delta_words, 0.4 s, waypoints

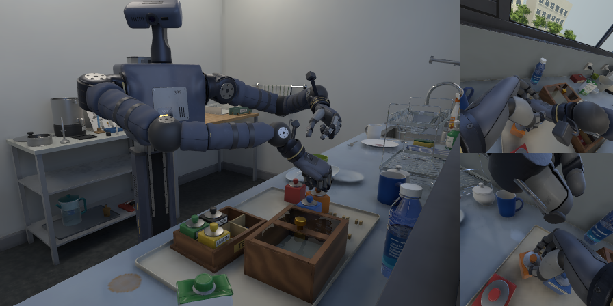R 272 348 896, 19 92 34, 88 -1 -47, 16, tips 15 24 124, 15 68 126, 7 43 74, -10 40 66, -22 39 59. L 260 185 912, -58 58 -58, -71 0 71, 18, tips 15 -24 125, 15 -70 126, 6 -43 74, -10 -40 66, -21 -39 60. Base. Camera 431, 0 26 97, 100 0 0

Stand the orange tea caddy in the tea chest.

R down 4 close 10t500506500i501490500m500500500r500500500l500500499 L right 0 open 1t500500500i500500500m499499500r500500500l501500499 B500500500
